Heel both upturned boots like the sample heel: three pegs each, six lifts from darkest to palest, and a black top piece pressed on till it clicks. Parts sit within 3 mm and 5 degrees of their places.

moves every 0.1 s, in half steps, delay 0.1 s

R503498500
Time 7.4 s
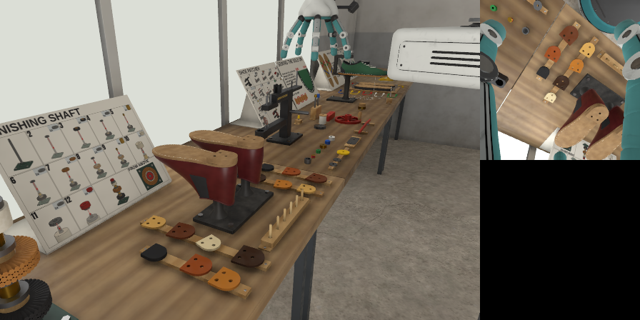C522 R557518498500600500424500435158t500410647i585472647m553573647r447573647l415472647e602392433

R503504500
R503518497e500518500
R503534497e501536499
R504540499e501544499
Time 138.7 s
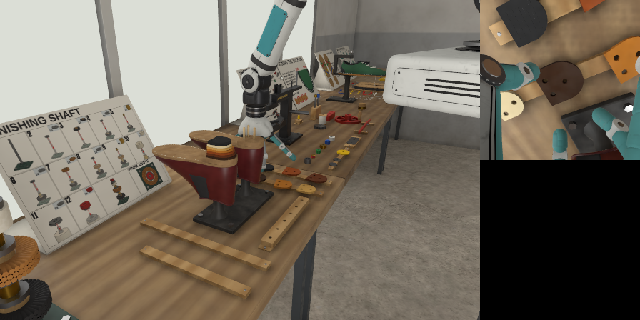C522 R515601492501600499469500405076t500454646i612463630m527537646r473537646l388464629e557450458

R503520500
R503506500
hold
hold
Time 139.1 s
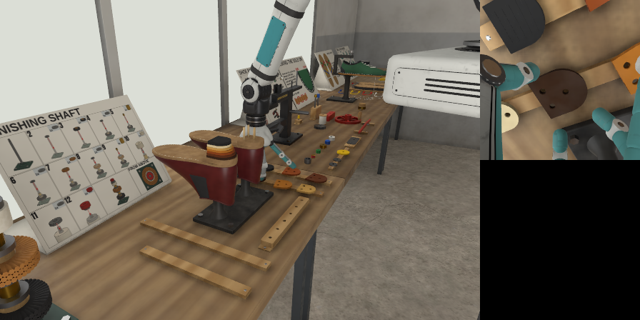C522 R515606493500600500469500405076t500454646i612463630m527537646r473537646l388464629e556456459

R501516499t500501500m499499500r501499500l499500500
R500532500t500504500m497496500r503496500
R501524501t500508500m495493500r505493500
R503506500t500510500m494491500r506492500
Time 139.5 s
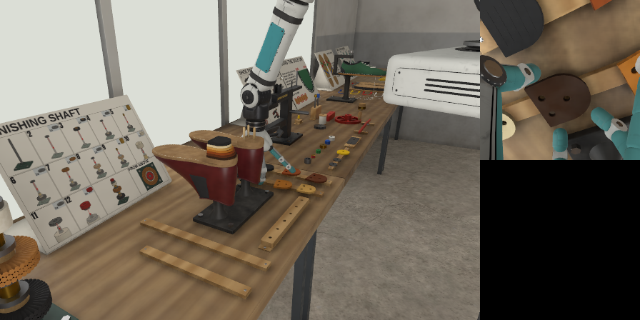C522 R515610493500600500469500405071t500457646i612463630m525535646r475535646l386463628e555459460

Rt500511500m493491500r506491500
Rt500502500m497496500r503496500
Rt500503499m499498499r501498499l501500501
R503496500t500506497i497501503m498496497r503496497l504501503
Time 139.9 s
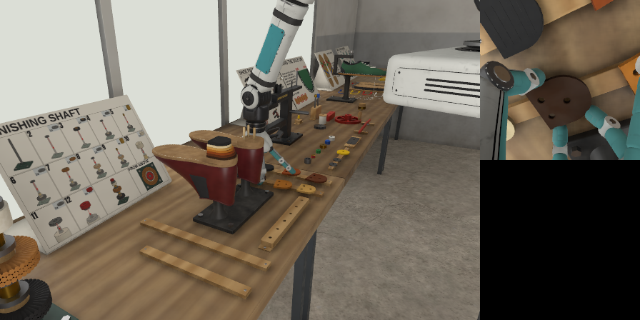C522 R515611493500600500469500405060t500461647i612463630m522530648r478530647l387464629e554460460

R503478500t500510496i494502506m496494497r504495497l507502506
R503452500t500509497i493503506
R501424499500502500500t500509497i493502506m496493498r504493498l506502505
R501404499i494502505l506502505
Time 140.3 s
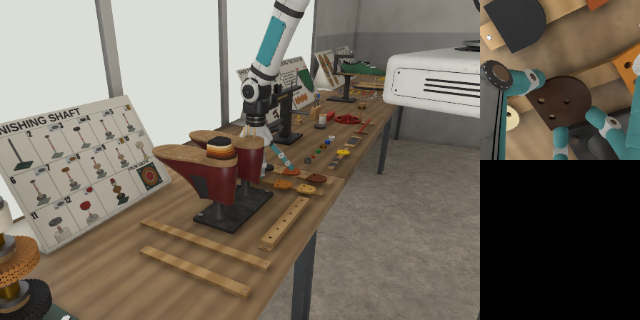C522 R515604493500600500468500405059t500462646i606466635m522530646r479531646l393465635e556455459

R501394501i494502505r503493498l506502505
R503392500t500509497i496501503l506502504
R503392500500502500500
R501392499
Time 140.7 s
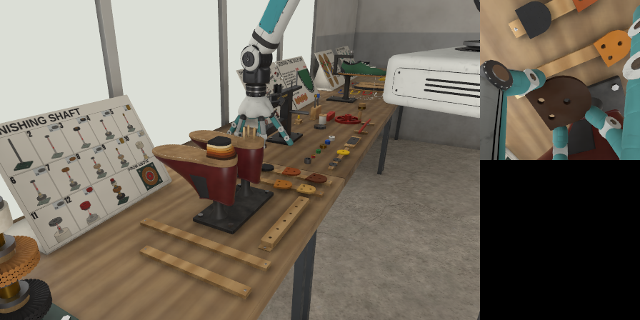C522 R515581493500600501468500405059t500462646i600467640m522530646r479530646l401468640e562439454

R502394490l503501502
R500400476499502499500l504501502
R494428446
R489458416
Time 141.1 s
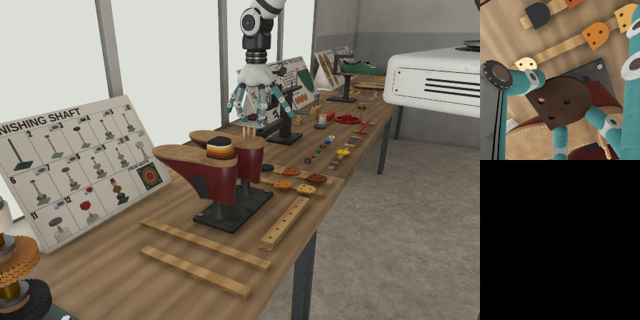C522 R514559489500600501466501406059t500462646i600467640m522530646r479530646l405469643e570424446

R488488403500502500500r503493498l503501501
R488504406
R493510426l504501502
R497506449497500500500
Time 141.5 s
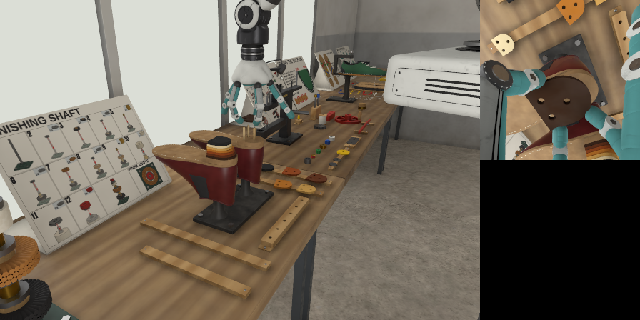C522 R511557469500600501465501406059t500462646i600467640m522530646r478530646l409470644e570418436

R500502476
R502500493
hold
hold
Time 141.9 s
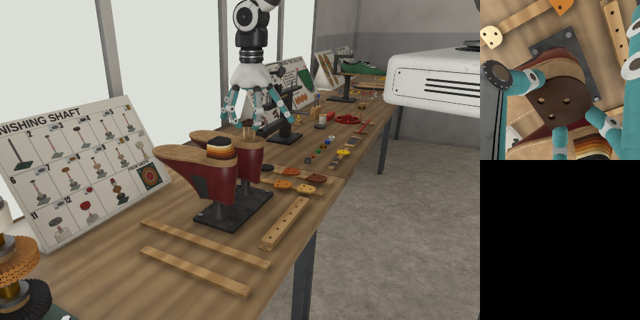C522 R510558464500600500465500406059t500462646i600467640m522530646r478530646l411471645e569418433

R503504500
R503512500503500500500
R503514500
R504516499500500500500
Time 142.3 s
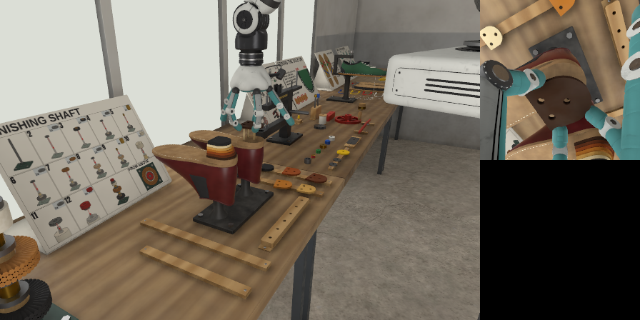C522 R510560464500600501465501406059t500462646i600467640m522530646r478530646l411471645e568418433

R503524500m497492498
R503532500
R503528500
R503518500
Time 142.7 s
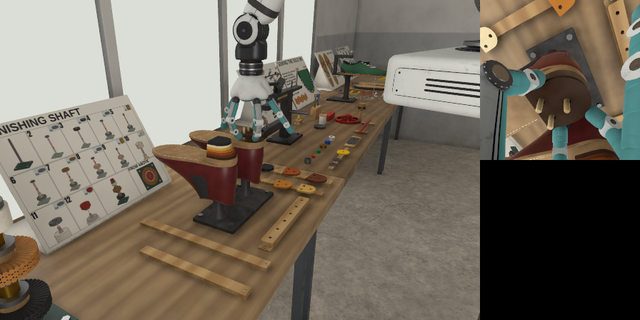C522 R510566464501600501465501406059t500462646i600467640m522530647r478530646l411471645e565421435

R503508500
hold
hold
R503498500t500507498m497494498r502495499
R503500500t500502500m499498500r501498500
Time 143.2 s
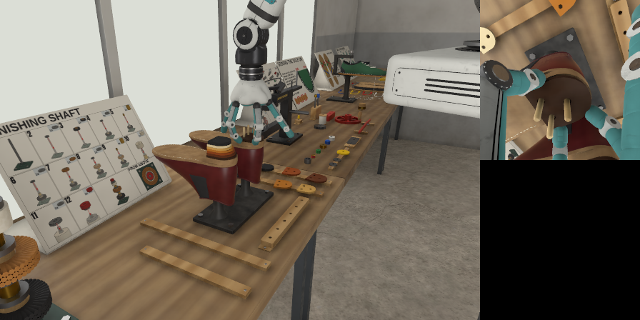C522 R510568464500600501465501406059t500462646i600467640m522530647r478530646l411471645e564423435

Rt500499500m500501500r500501500
Rm501501500
Rr499501500
R503496500t500499500m501501500
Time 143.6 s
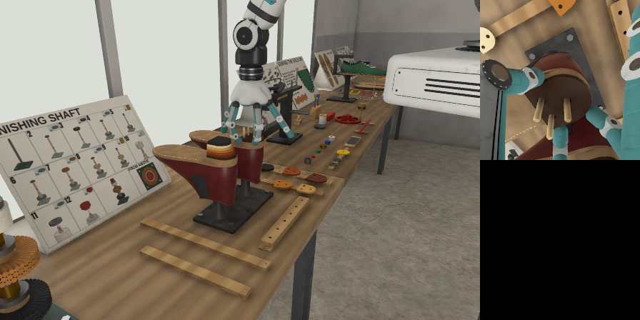C522 R510568464500600501465501406062t500461647i600467640m522531647r478531647l411471645e564423436

R503476500t500497500m502502500r498502500
R506454500t500494500i504499497m504505500r497504500l492498496
R521438508499502501500t500496500i508497493r497504500l487496492
R541438519499504501500m502503500l485495491
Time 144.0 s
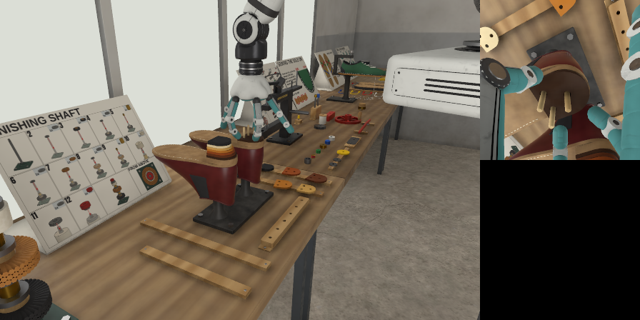C522 R510564464500600501465501406068t500457647i600467640m525534647r476533647l409470645e566420434

R568460533500506500500i506498495l487496491
R588488544499508499500i505499496l489496492
R596502550499508499500i505499496l495498496
R598504549500508500500i510497491l496499496
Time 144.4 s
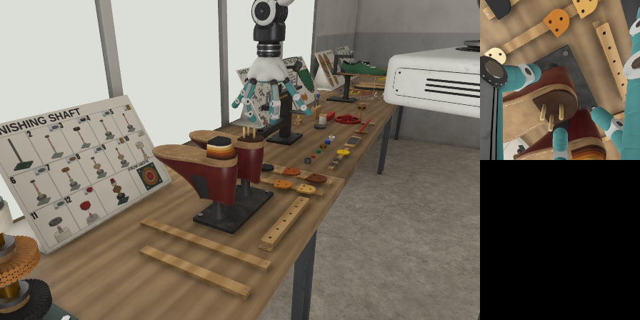C522 R524555470500600500461500408073t500455647i604466637m527536647r474536647l392465634e577413435

R598502546500508500500i509497492l497499497
R597502548501508499500
R598506549501508499500
R594514547501508499500i501500499
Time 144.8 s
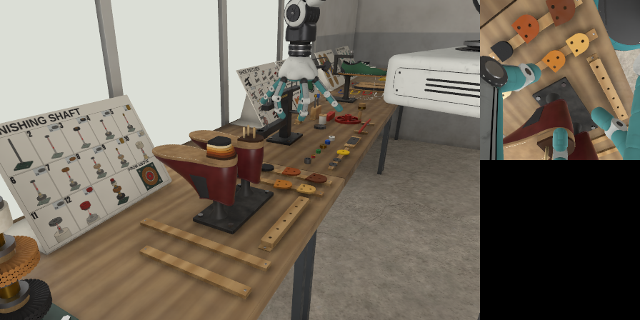C522 R545556481500600500455499410073t500455647i612464630m527536647r474536647l388464630e586410440

R579540540501506499500
R558570529500504500500
R533592516
R512600505
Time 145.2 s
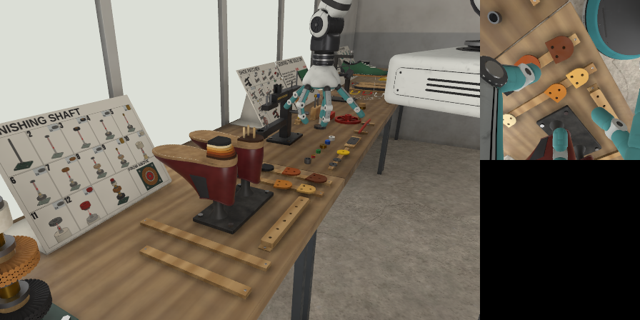C522 R561565489499600499451499413073t500455647i613463629m527536647r474536647l388463629e590413449

R503604500
R501604499
R501602499
R501594499
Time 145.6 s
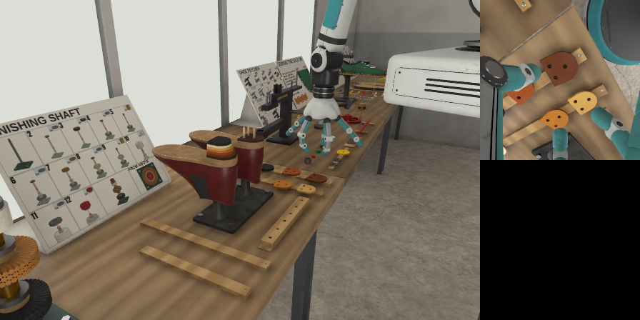C522 R563588490500600499451499413073t500455647i613463629m527536647r474536647l388463629e582429463

R501572499
R503548497
R503524497
hold
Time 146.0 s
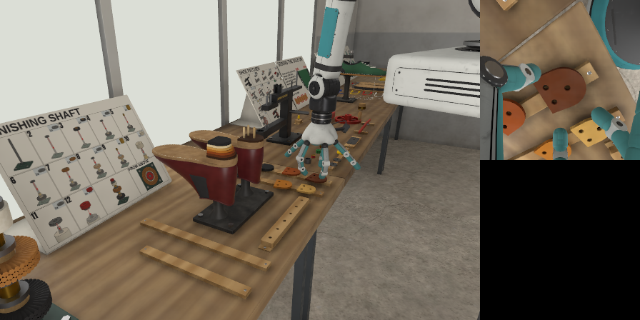C522 R563605490500600499451499413073t500455647i613463629m527536647r474536647l388463629e576443471

hold
hold
R500516500t500502500m499498500r501498500
R500532500500502500500t500505500m496495500r503495500
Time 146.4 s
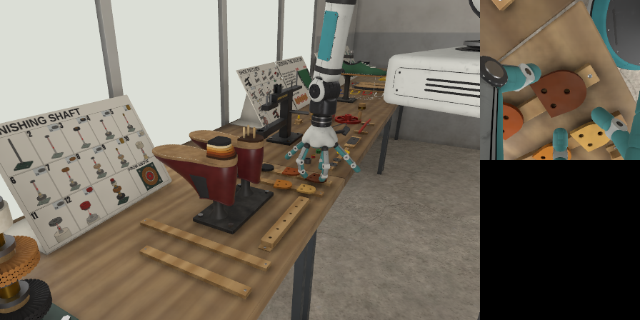C522 R563606490500600500451500413073t500456647i613463629m527536647r474536647l388463629e576444471

R501526499t500508500m495493500r505493500
Rt500510500m494491500r506492500
Rt500511500m493491500r506491500
Rt500501499m498498499r501499499
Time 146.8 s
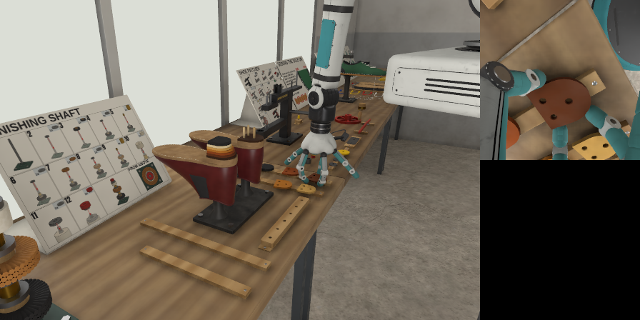C522 R563611490500600500450500413058t500463647i613463629m522530647r479530647l388463629e575448473

Rt500504498i498500501m498497498r502497498l501500501
R501496499t500508496i495501504m497494497r504494497l505502505
R501478499t500511496i494502505m496493497r504493497l506502505
R503456500i494502505l506502505
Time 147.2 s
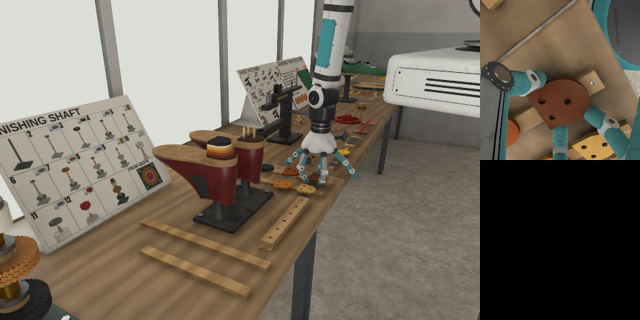C522 R563610490500600500450500413056t500464647i610464632m521529647r480529646l390464632e575448473

R503430500500498500500i494502505m496493497l506502505
R501412499500496500500i494502505l506502505
R501400499500496500500i494502504l506502504
R501398499500496500500i494502504m497492498l505502503
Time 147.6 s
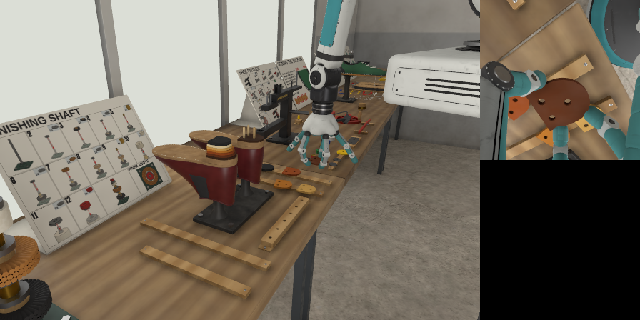C522 R563594490500600500452500412055t500464646i603466638m520529646r480528646l397467638e579436467

R503396500500494500500i494502504r502494499l504501502
R501396499i493502504l506502503
R497398497499496499500i493502504l507502504
R489402494499496499500
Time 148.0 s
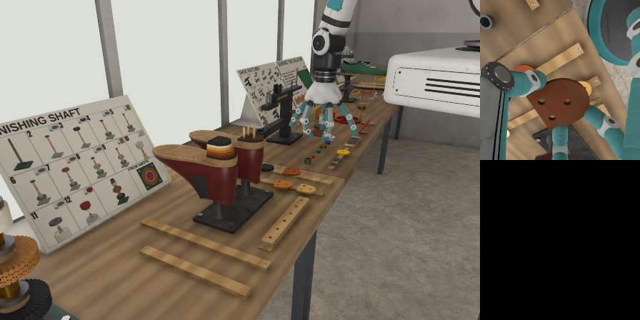C522 R562571490499600501455500411055t500464646i595469642m521529647r480528646l404469642e587418455

R464418481499494499500i496502502m497492497l505502503
R439438468499494499500
R421468460500494500500
R413492454
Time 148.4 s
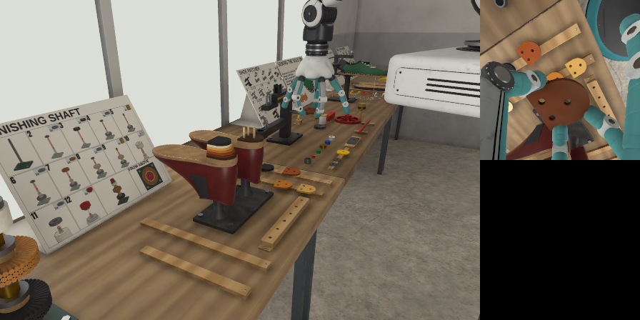C522 R552555485500600501458501409054t500464646i590471645m521529647r480527646l410471645e591409442

R410504454499496501500
R412508453499496501500i499500500m498491497
R412508453499496501500
R412506453499496501500
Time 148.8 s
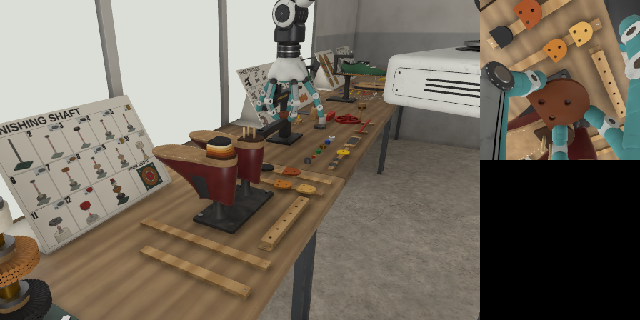C522 R532556475501600501461501408054t500464646i589471645m521529646r480527646l410471645e582411438

R415504456500496503500
R422506458500496503500
R441504467499496501500
R460502479
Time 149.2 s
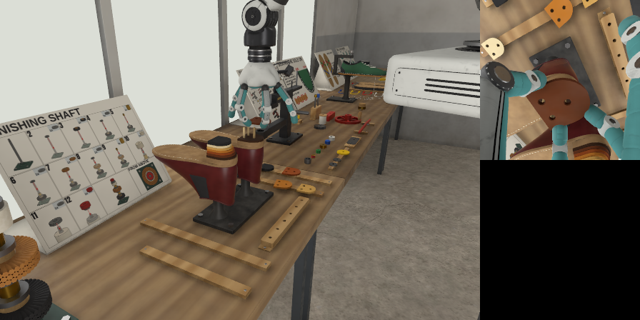C522 R514558466500600501464501407054t500464646i589471645m521528646r481527646l410471645e571416434

R483500491
R497498497
hold
hold
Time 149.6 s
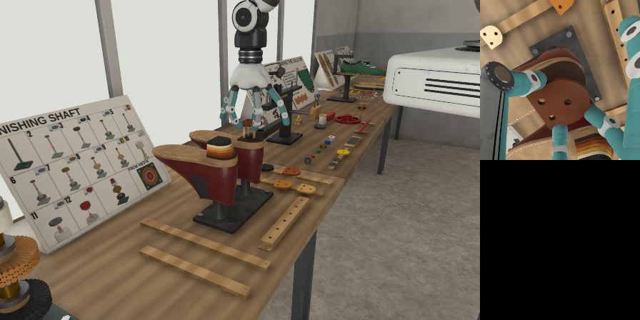C522 R510558464500600500465500406054t500464646i589471645m521528646r481527646l410471645e568418433

R504506499501500501500
R504512499503498503500
R504512499m498491498r501496499
R503512500
